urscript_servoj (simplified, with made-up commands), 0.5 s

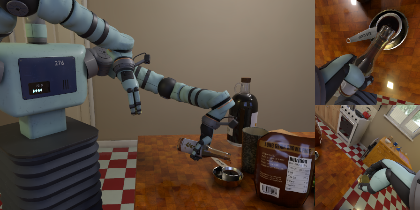R joints 127 15 -96 94 -118 101 -67, 396 103 249, 4 17 -98, 76 -64 -7, 21, tips 14 21 105, 18 55 105, 3 54 105. L joints 49 50 -37 68 132 -121 158, 499 262 72, -11 -86 -49, 28 -50 82, 3, tips 11 -29 101, 19 -46 101, 4 -43 100. Torso joints 323. Camera 878 -349 429, -64 73 -25, 75 66 0
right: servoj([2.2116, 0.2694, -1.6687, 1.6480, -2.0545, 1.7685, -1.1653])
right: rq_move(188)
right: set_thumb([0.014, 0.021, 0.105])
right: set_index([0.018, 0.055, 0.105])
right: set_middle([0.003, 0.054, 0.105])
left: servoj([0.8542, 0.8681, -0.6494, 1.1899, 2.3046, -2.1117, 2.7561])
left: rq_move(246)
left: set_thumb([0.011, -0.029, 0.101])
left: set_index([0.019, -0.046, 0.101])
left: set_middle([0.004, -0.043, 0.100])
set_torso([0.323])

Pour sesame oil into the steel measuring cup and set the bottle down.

right: rq_move(235)
right: set_thumb([0.015, 0.042, 0.098])
right: set_index([0.017, 0.041, 0.100])
right: set_middle([0.004, 0.048, 0.103])
left: servoj([0.8378, 0.8648, -0.6284, 1.2108, 2.2760, -2.1061, 2.7594])
left: rq_move(255)
left: set_thumb([0.018, -0.061, 0.083])
left: set_index([0.017, -0.027, 0.092])
left: set_middle([0.004, -0.041, 0.099])
